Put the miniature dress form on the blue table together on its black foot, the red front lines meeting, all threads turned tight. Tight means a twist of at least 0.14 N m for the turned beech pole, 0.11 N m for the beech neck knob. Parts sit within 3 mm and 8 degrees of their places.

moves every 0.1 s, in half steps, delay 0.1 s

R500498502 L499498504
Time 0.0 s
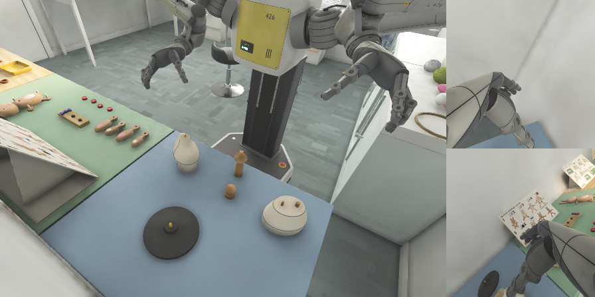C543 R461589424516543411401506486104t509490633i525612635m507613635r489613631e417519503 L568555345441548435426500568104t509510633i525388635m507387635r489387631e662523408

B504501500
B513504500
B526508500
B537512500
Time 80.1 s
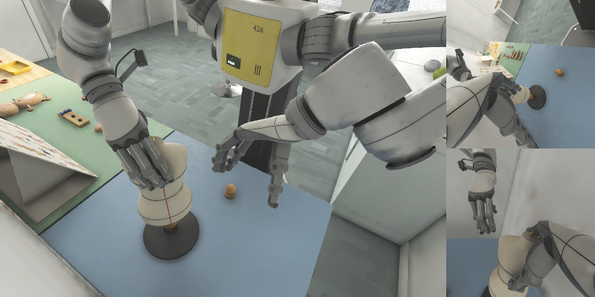C543 R476584330537593495538480410090t510498634i525603636m507604635r489603631e449498427 L519584321480592465568487428104t509509633i525388635m507388635r489388631e621516349

Ri500506500r500508500
hold
R495484503i500502500
R486466505
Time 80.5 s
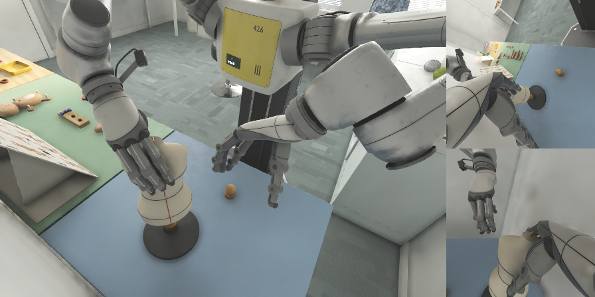C543 R475583330537593495538480410101t509493634i525609635m507610635r489610631e449498428 L519584321480592465568487428104t509509633i525388635m507388635r489388631e621516349

R479440509498500501500
R476418515495500503500
R490410541490500508500
R511414575484498515500
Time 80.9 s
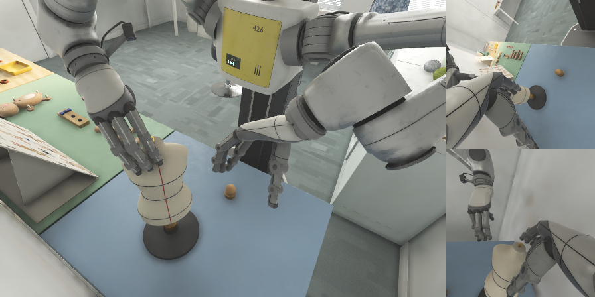C543 R471568334534594491538478410101t509493634i525610635m507610635r489610631e449488436 L519584321480592465568487428104t509509633i525388635m507388635r489388631e621516349

R528430604478498522500
R541452619475498525500
R549470623475498525500
R552484624475498525500
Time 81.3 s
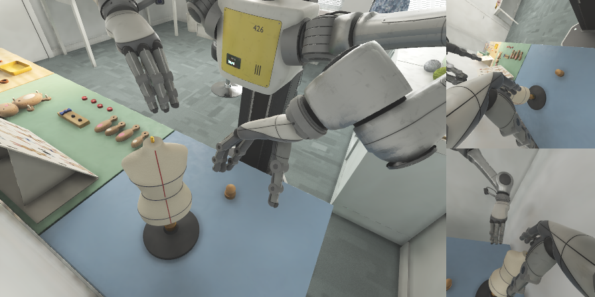C543 R479557356518595474543469416101t509493634i525610635m507610635r489610631e450470461 L519584321480592465568487428104t509509633i525388635m507388635r489388631e621516349

R551492619478498523500
R546498608483498521500
R539502587488498516500
R530504565493498511500
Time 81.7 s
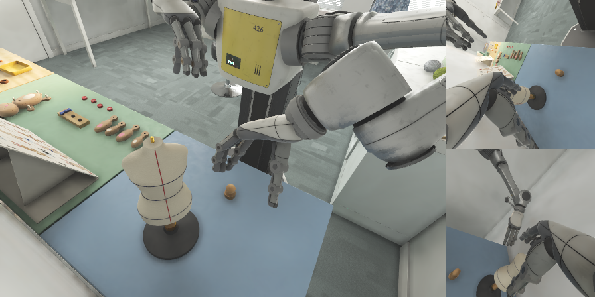C543 R488556378504592460549463421101t509493634i525610635m507610635r489610631e447465480 L519584321480592465568487428104t509509633i525388635m507388635r489388631e621517349

R517502539
R506500518
hold
hold
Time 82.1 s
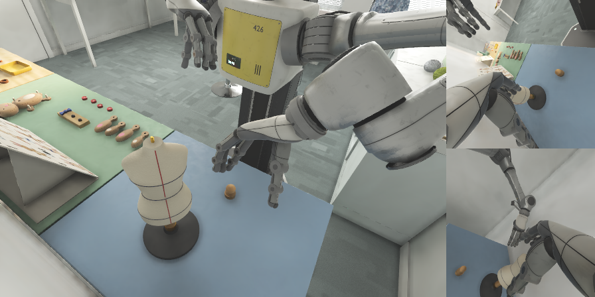C543 R490556383502591459550464421101t509493634i525610635m507610635r489610631e447464483 L519584321480592465568487428104t509509633i525388635m507388635r489388631e621517349

hold
R501498502 L499504506500500498500
L491526519501508494500
L480562538507520487500
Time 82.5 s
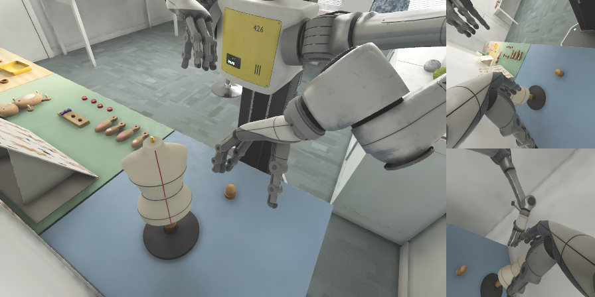C543 R491556383502591460550464421101t509493634i525610635m507610635r489610631e447464483 L518588323482592467565486425104t509509633i525388635m507388635r489388631e619517348

L473598561513532479500e420508458
L474626584517544473500e397516450
L483638603521548474500e387530450
L495636614526548477500e388544454
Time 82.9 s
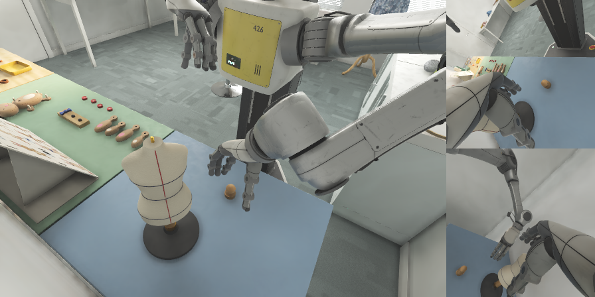C543 R490556383502591460550464421101t509493634i525610635m507610635r489610631e447464483 L514613340491598482539487409104t509509633i525388635m507388635r489388631e599520338

L504616610525544481500e398552463
L508590595522534485500e418550474
Re489508495 L509558566516522492500e444538484
L506524534509510496500
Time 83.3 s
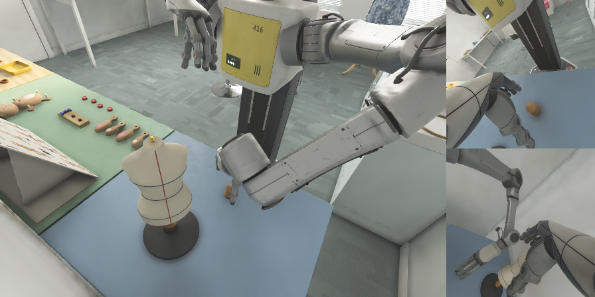C543 R491556383502591460550464421101t509493634i525610635m507610635r489610631e447465483 L516633360500600499513499401104t509509633i525388635m507388635r489388631e581530333

R499498504 L502504511
L501498502500500500500
hold
hold
